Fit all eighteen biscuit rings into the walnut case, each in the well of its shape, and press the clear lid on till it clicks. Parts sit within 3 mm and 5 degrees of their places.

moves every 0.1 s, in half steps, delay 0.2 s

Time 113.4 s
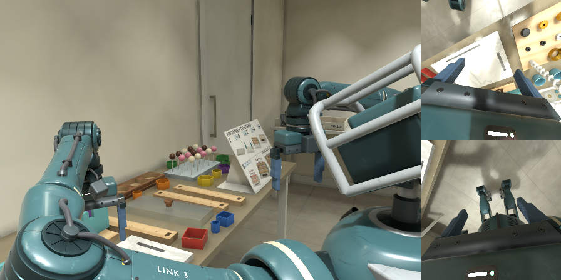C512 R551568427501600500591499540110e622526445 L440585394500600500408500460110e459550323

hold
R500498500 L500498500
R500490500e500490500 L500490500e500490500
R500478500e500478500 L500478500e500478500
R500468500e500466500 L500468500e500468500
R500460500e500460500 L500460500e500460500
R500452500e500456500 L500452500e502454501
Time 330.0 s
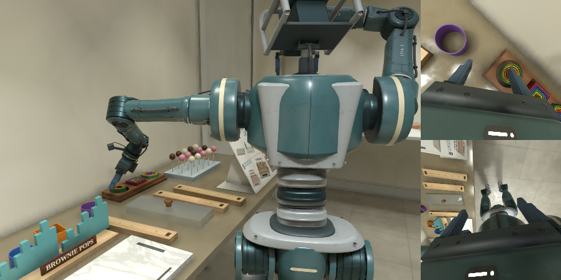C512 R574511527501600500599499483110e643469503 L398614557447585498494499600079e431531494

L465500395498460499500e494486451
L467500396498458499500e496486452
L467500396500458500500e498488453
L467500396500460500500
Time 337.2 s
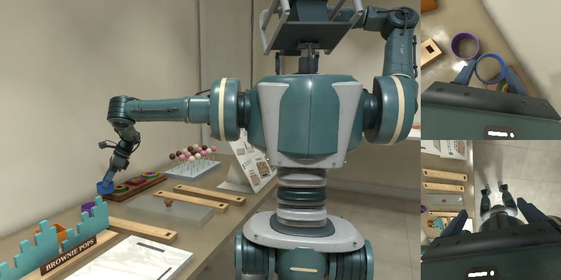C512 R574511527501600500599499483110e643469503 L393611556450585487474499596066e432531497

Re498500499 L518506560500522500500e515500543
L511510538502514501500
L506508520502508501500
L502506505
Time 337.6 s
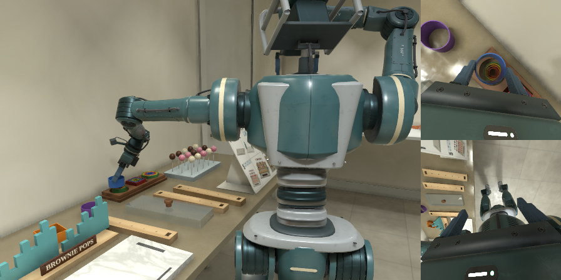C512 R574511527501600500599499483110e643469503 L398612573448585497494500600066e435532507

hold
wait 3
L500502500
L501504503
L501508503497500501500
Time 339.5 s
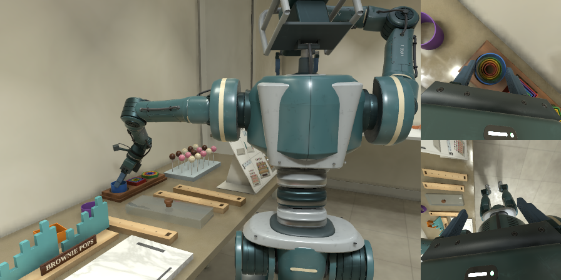C512 R574511527501600500599499483110e643469502 L399619575447585499498500600066e438534512

L502510501
L502510501
L500512500
L500510500
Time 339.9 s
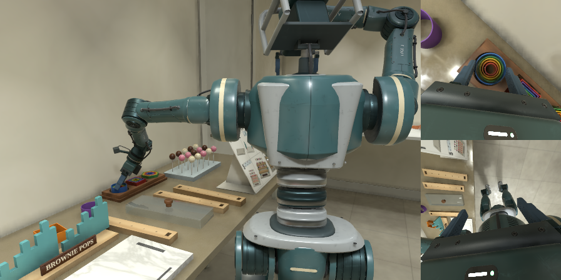C512 R574511527501600500599499483110e643469502 L399622575447585499498500600066e439535513

L500508500
hold
hold
L500500500
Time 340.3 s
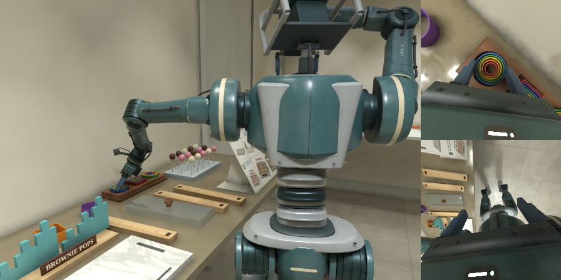C512 R574511527500600500599499483110e643469502 L399624575447585499498500600066e439535514

hold
hold
hold
hold
hold
L500500500500500500509
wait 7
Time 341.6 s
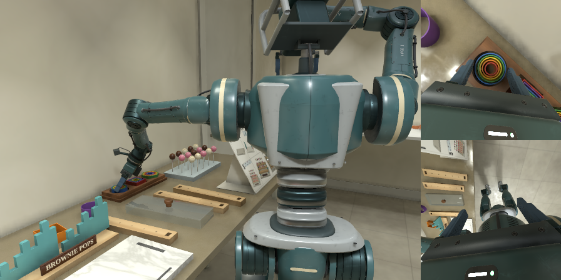C512 R574511527501600500599499483110e643469502 L399624575447585499498500600075e439535514

L500492500
L500478500
L497462492500500500514
L492450479501502498500
L485456453501504494500
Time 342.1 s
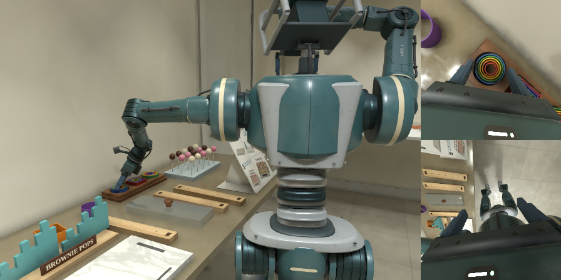C512 R574511527501600500599499483110e643469502 L399621575447585499498500600076e439535514

L475476422500506491500
L467494401499508488500
L465502395500508487500
L466502398500508487500
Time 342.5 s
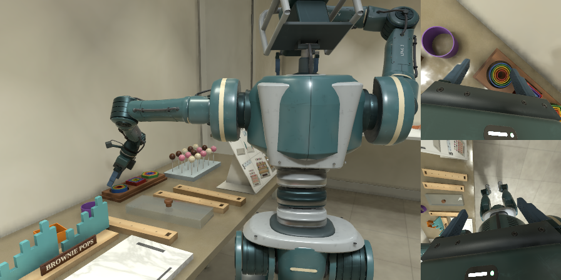C512 R574511527500600500599499483110e643469503 L395613563451587501501500600089e433532500

L466504398500508487500e496496401
L469508406499508488500e500498411
L476514420500508491500e503500433
L482518445499506493500e504500460
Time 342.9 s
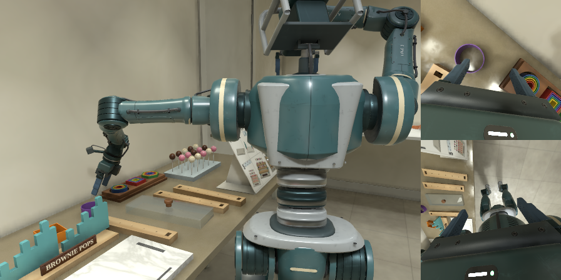C512 R574511527500600500599499483110e643469503 L388613542459591504507499600089e430530478

L489520468
L495516487
L498508495
hold
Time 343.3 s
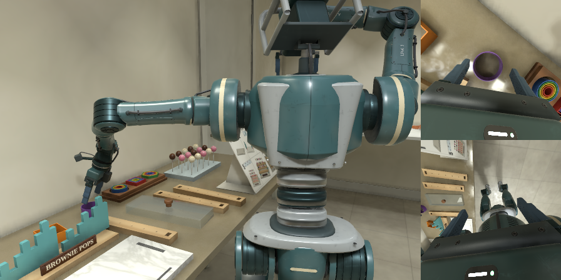C512 R574511527500600500599499483110e643469502 L385617532463593505511499599089e430530469

hold
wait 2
L500506500
L500514500
L498522499
